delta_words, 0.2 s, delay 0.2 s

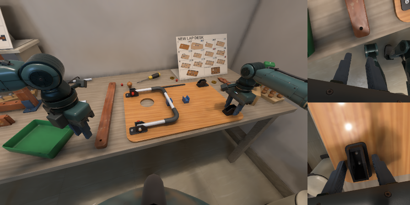R 395 418 446, 1 100 0, -24 1 97, 49. L -226 320 231, 0 100 -1, 95 -1 -32, 28. Base. Head 0 40. Camera 453, 0 64 77, 100 0 0

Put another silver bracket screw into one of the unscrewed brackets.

R left 11 up 52 near 17 close 10 B500500500
